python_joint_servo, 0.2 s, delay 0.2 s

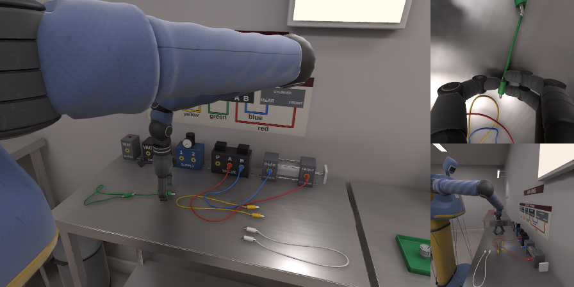R joints 85 34 -111 109 -68 -11 143, 658 -134 9, -1 1 -100, 94 35 0, 6, tips 0 -15 157, 15 13 159, -15 15 159. Torso joints 879. Base. Camera -143 -530 636, 88 23 -43, 25 -97 1
arm.servo_j([1.484, 0.589, -1.938, 1.896, -1.188, -0.195, 2.496])
arm.gripper.move(0.006)
arm.move_thumb(0.000, -0.015, 0.157)
arm.move_index(0.015, 0.013, 0.159)
arm.move_middle(-0.015, 0.015, 0.159)
torso.move(0.879)
base.move(0.000, 0.000, 0.000)

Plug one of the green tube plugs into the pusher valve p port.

arm.servo_j([1.493, 0.592, -1.931, 1.905, -1.200, -0.186, 2.503])
arm.gripper.move(0.000)
arm.move_thumb(0.000, -0.010, 0.155)
arm.move_index(0.015, 0.009, 0.157)
arm.move_middle(-0.015, 0.009, 0.157)
